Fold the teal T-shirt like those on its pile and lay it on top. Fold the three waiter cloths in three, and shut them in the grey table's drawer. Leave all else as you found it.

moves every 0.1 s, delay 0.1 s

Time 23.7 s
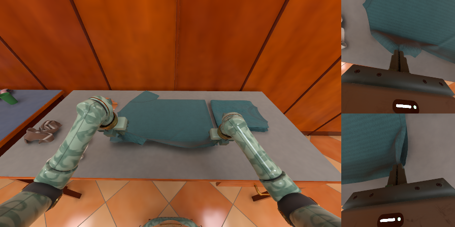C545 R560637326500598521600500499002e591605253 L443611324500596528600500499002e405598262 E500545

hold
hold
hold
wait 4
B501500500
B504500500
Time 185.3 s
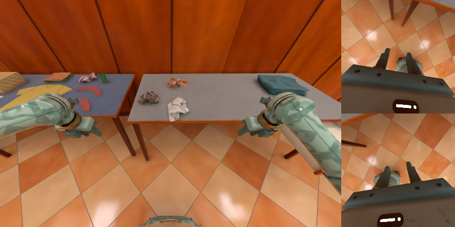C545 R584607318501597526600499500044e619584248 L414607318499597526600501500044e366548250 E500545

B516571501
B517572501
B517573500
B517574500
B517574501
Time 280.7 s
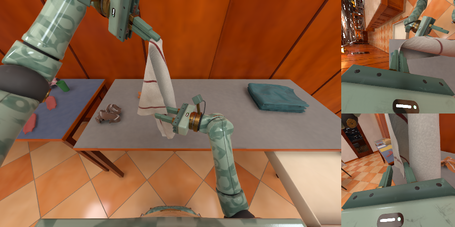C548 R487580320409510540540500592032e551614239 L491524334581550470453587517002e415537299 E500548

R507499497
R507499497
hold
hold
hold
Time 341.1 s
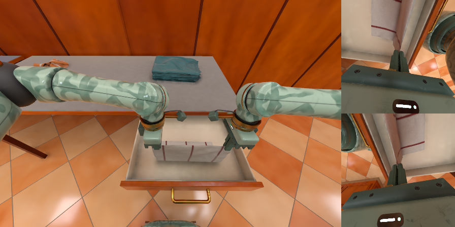C548 R552600289499599488501512599003e619536271 L487601290499599488499488401002e416534295 E500548

R499508485494500500500 L500508484494500500500
R500506484495500500500 L499507484495500500500
R500505484496500500500 L500506484496500500500
R500505484496500500500 L500505484496500500500e499509500
R500505484496500500500 L500504484496500500500
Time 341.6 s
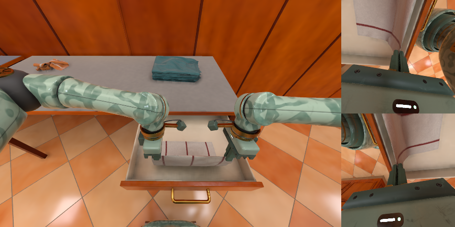C548 R552604281499598479501521598003e620538270 L487604282499598480499480402002e416538295 E500548

R500504485497500500500 L499504485497500500500
R500502485497500500500 L499503485497500500500
R500502485497500500500 L500502486497500500500
R499502486497500500500 L500502486497500500500
R499502488497500500500 L500502487497500500500
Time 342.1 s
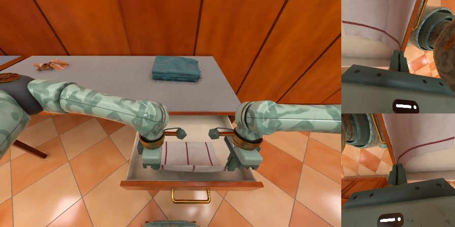C548 R552606274499597474501526597003e621539269 L487606275499597474499474403002e416540295 E500548

R500501489 L500501488497500500500
R500500489498500500500 L500500489
R500500491 L500500490498500500500
R500500494499500500500
hold
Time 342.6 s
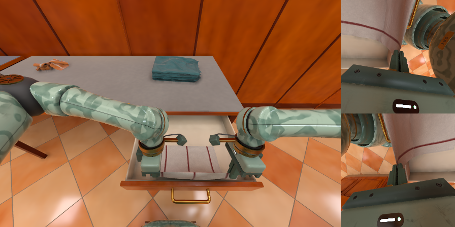C548 R552606269499596471501529596003e621540268 L487607270499596471499471404002e417541295 E500548

hold
hold
R500501502 L500502502
R500504505 L500504505
R500506507 L500506507
R500506508 L500506508
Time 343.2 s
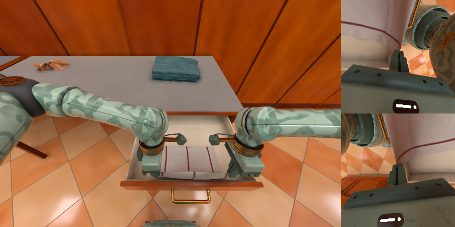C548 R552608271499596471501529596003e621541269 L487608272499596471499471404002e417542295 E500548

R500507510 L500507509
R500508510 L500508510
R500509511 L500509511
R500509512 L500509512
R500509513 L500510512
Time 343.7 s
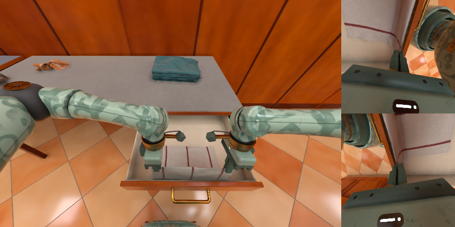C548 R552612276499596471501529596003e619543271 L487613278499596471499471404002e417545294 E500548

R500510513500500500500 L500510513
R500511514 L500511514
R500512515 L500511515
R500512515500500500500 L500512514
R500512515 L500512515499500500500
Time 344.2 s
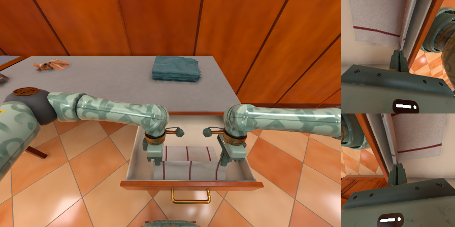C548 R552618284499595470501530595003e616547273 L487619285499596471499471404002e417549294 E500548

R500512515500500500500 L500512515
R500513515499500500500 L500512515
R500512515 L499512515500500500500
R500512515 L500512515
R500512515499500500500 L500512515499500500500
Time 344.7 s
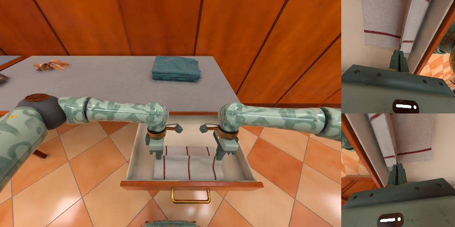C548 R552625292499595469501531595003e613550276 L487625293499595469499469405002e420554294 E500548

R500512515 L500512515499500500500
R500511514499500500500 L500512514499500500500
R500511513 L500511513499500500500
R500510512499500500500 L500510512499500500500
R500510512 L500510512499500500500
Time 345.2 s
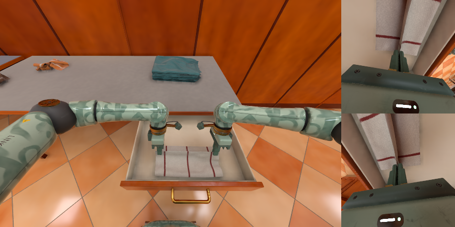C548 R552631299499594466501534594003e608554279 L487632300499594467499467406002e423558294 E500548

R500509511499500500500 L500509511499500500500
R500508510 L500508510
R500508509 L500508509499500500500
R500507508500500500500 L500507508
R500506507499500500500 L500506507
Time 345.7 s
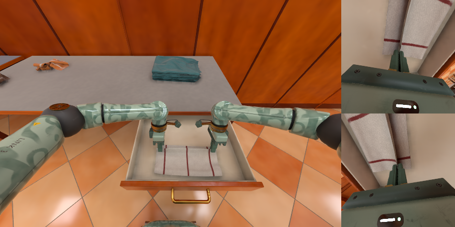C548 R552636305499594465501535594003e604557281 L487636306499594465499465406002e427561293 E500548

R500505506 L500505506500500500500
hold
hold
hold
hold
hold
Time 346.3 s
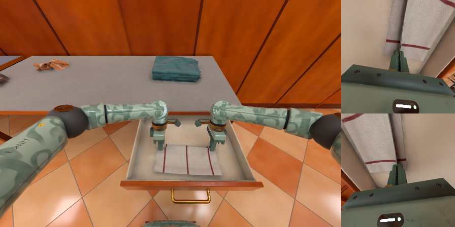C548 R552637306499593464501536593003e603558282 L487637308499593464499464407003e428562293 E500548

R500500501 L500501502
L500502505
R500501501 L500502506
R500501501500500500507 L499502506500500500510
R500500501 L499501504501500500507
R500499501500500500519 L500500502501500500514
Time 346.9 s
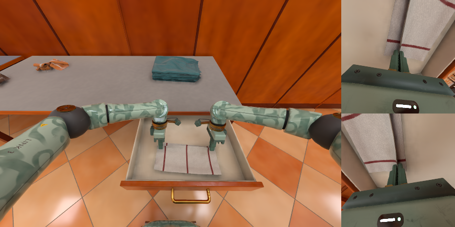C548 R552638307499593464501536593009e602558282 L487638310499593464499464407011e430562294 E500548

R500497501 L501498501
R500497502 L500497502500500500503
R500497503 L500497503
R500495503500500500504 L500495503
R500489505 L500490505
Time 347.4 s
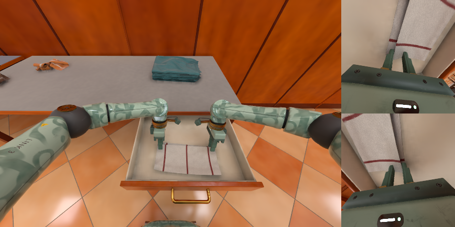C548 R552637308499593464501536593026e602558283 L487637311499593464499464407024e431562294 E500548

R500485506 L500484506501500500504
R500484504502500500500 L500483504502500500500
R500484500504500500504 L499483500504500500500
R500483498506500500500 L499482497506500500500
R500481498507500500503 L499479497508500500505
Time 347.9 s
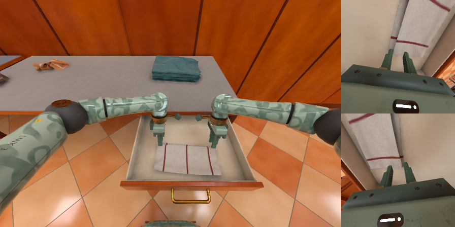C548 R552630310499595468501532595030e605553282 L487629313499595468499468405028e427556295 E500548

R500478498508500500500 L498477497508500500500
R500476498508500500500 L497474497509500500500
R500473497509500500500 L496472496509500500500
R501472497509500500504e511481493 L495471496509500500505
R501470497509500500500 L494470496509500500500
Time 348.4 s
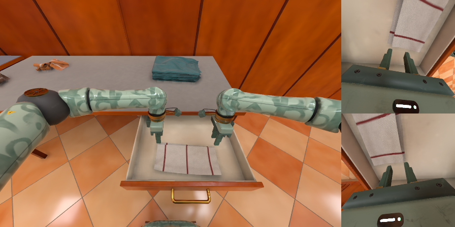C548 R552618309499599483501517598037e611545278 L486617311499599484499484401038e419546295 E500548

R501469497509500500500 L493469495509500500500
R501469496509500500500 L491469495509500500500
R501469497510500499504 L489468496509500500504
R502469497510500499500 L487468496509500500500
R502469497509500500500 L486469496509500500500
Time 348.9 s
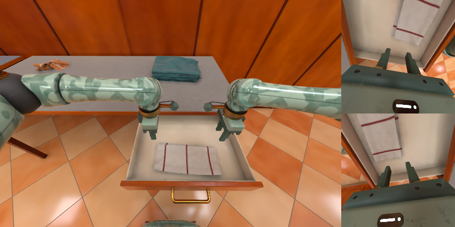C548 R553602308500600500501500600041e617537274 L481601310500600501499501400042e411534293 E500548

R502470496509500500500 L486471496509500500500
R502471496509500500503 L486472496508500500500
R502473497508500500500 L485474496508500500500
R502475497507500500500 L485476496507500500500
R502477497506500500500 L485479497507500500500
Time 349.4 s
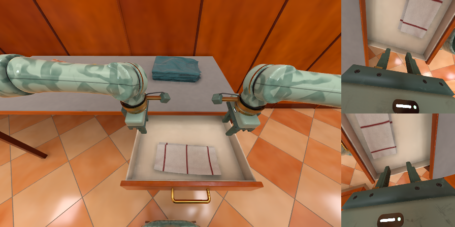C548 R554587307500599516501484599044e621530268 L473587308500599517499517401042e401525287 E500548

R502479497506500500500 L487481497506500500500
R501483498505500500500 L488484498505500500500
R501486498504500499500 L490487498504500501500
R501492499503500499500 L494492499
R501497499
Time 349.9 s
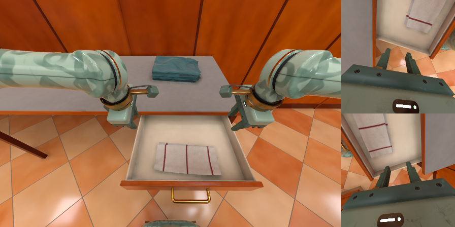C548 R555578306500597526501474597044e622526266 L467578307500596526499526404042e396520283 E500548

hold
hold
hold
L500499499
R499499499
L500498498
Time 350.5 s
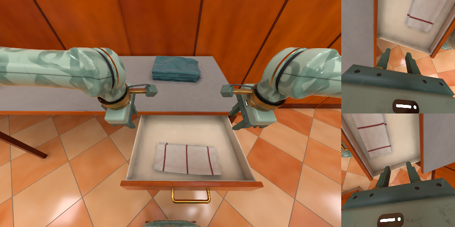C548 R555578306500597526501474597044e622526266 L467578307500597526499526403042e396520283 E500548

hold
L500499499
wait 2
B500502500
B500506500
B500512500
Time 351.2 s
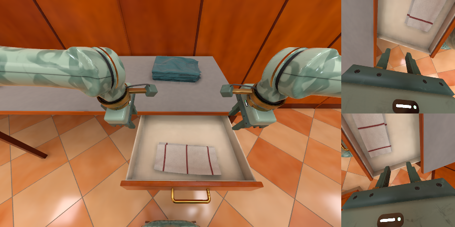C548 R554578306500597526501474597044e622526266 L467578307500597526499526403042e395520283 E500548

B501520500
B501527500
B501534500
B501539501
B501545500
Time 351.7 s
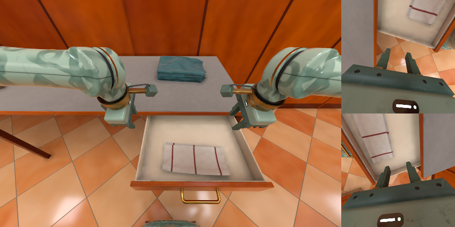C548 R554578306500597526501474597044e620526266 L467578307500597526499526403042e393520283 E500548

B501551500
B501556500
B501560501
B501564501
B502567501
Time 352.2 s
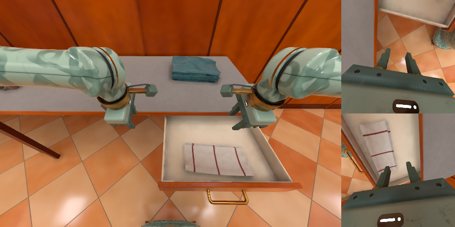C548 R554578306500597526501474597044e619526266 L467578307500597526499526403042e392520283 E500548

B502570500
B502572500
B501573500
B501573501
B502573501
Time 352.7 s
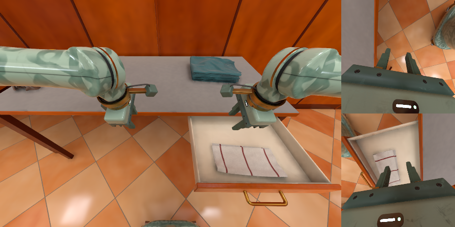C548 R555578306500597526501474597044e619526266 L467578307500597526499526403042e392520283 E500548

B502573501
B502572501
R500499499 B501570501
B502567500
B502563500
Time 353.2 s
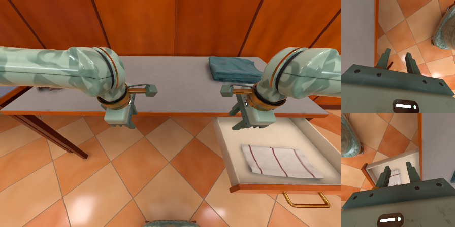C548 R555578305501597526501474597044e619526266 L467578307500597526499526403042e393520283 E500548

B501559500
B501555501
B501550501
B501544500
B501538500
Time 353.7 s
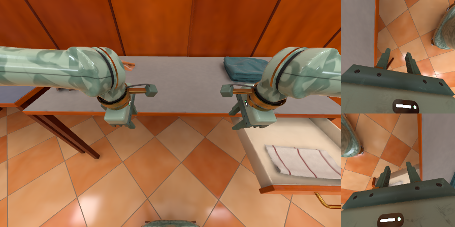C548 R555578305501597526501474597044e621526266 L467578307500597526499526403042e394520283 E500548

B501532500
B501526500
B500519500
B500512500
hold
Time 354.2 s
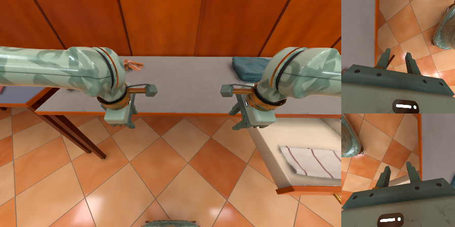C548 R555578305501597526501474597044e622526266 L467578307500597526499526403042e396520283 E500548

hold
B502501500
B504502500
B506503501
B507504501
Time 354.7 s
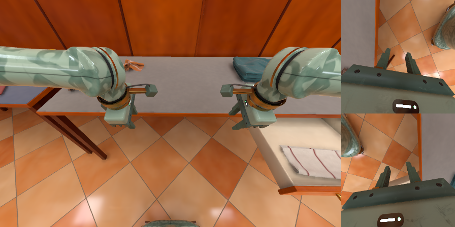C548 R555578306500597526501474596044e622526266 L467578307500597526499526403042e396520283 E500548

B508505500
B509506500
B511507500
B512508500
B514509500
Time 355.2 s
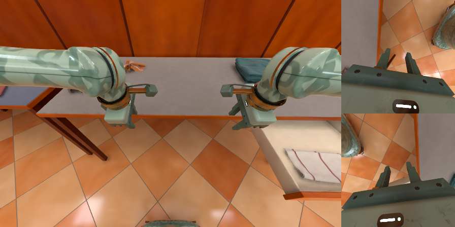C548 R555578306500597526501474596044e622526267 L467578307500597526499526403042e395520283 E500548

B515510500
B516510500
B517511500
B519512500
B520513500
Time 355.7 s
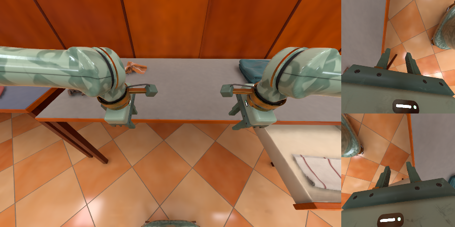C548 R554578306500596526501474596044e622526266 L467578307500597526499526403042e396520283 E500548

B521513501
B521513501
B522514500
B523515500
B524515500
